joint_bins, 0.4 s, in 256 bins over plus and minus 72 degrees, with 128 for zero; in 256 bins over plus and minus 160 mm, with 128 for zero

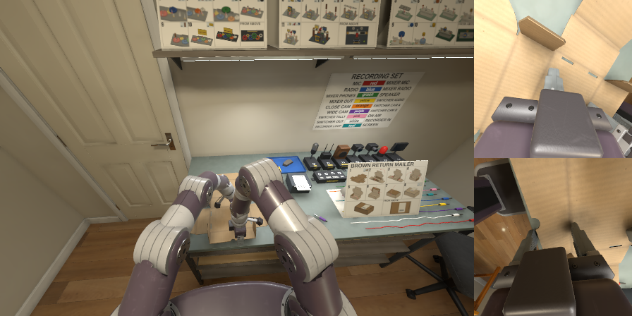R joints -24 36 26 105 2 14 -70, 375 -46 23, -1 0 -100, 100 4 -1, 70. L joints -19 59 22 59 39 39 -80, 535 -71 19, 0 -42 -91, -93 -32 15, 0. Torso joints 766. Base. Head -5 40. Camera 27 -7 792, 77 -7 -64, -8 -100 0

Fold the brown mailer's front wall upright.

129 128 125 125 127 134 127 191 128 128 128 128 128 128 128 0 128 128 128 128 128 128
